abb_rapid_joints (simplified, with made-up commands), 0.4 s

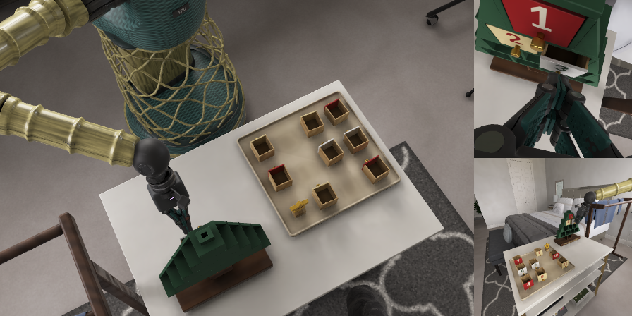R joints 142 56 36 111 -91 -59 59, 767 -394 231, 43 -8 -90, -18 -98 0, 0. Torso joints 536. Base. Camera 1206 -472 1491, -36 21 -91, 62 78 -6
MoveAbsJ [141.8,56.1,35.6,111.3,-90.9,-58.5,58.8], v10, fine, tool0;
g_MoveTo 0.0;
Set_torso [535.8];
Set_base [0.0,0.0,0.0];

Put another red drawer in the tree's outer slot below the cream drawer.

MoveAbsJ [140.6,54.8,35.9,108.9,-89.9,-57.7,58.0], v50, fine, tool0;
g_MoveTo 0.3;
